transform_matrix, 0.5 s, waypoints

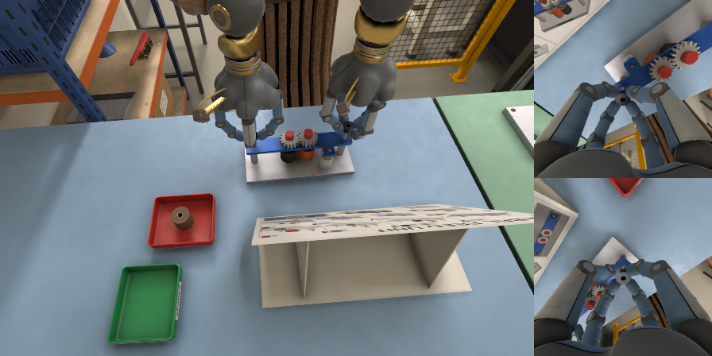R 534 -261 125, 0 0 -100, -98 18 0, 23, tips 0 -21 178, 22 0 178, 0 22 178, -21 0 178. L 561 -43 126, 0 0 -100, 5 -100 0, 23, tips 0 22 179, 22 0 178, 0 -21 179, -21 0 178. Base. Camera 961 -308 630, -52 9 -85, 22 97 -3
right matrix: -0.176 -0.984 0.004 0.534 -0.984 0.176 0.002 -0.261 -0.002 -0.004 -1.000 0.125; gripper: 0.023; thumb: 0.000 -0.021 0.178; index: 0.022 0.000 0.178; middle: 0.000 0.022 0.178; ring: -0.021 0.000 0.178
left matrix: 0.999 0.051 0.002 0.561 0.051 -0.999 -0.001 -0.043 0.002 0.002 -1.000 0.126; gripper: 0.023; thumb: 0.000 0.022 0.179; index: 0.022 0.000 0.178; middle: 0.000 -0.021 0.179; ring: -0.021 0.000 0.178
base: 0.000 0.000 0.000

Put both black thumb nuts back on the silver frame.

right matrix: -0.177 -0.984 -0.004 0.534 -0.984 0.177 -0.002 -0.262 0.003 0.003 -1.000 0.118; gripper: 0.008; thumb: 0.000 -0.007 0.171; index: 0.004 0.001 0.168; middle: -0.001 0.002 0.167; ring: -0.002 -0.001 0.168
left matrix: 0.999 0.051 0.002 0.560 0.051 -0.999 -0.001 -0.043 0.002 0.001 -1.000 0.118; gripper: 0.009; thumb: 0.000 0.007 0.171; index: 0.001 0.000 0.167; middle: 0.002 0.000 0.167; ring: -0.001 0.000 0.168
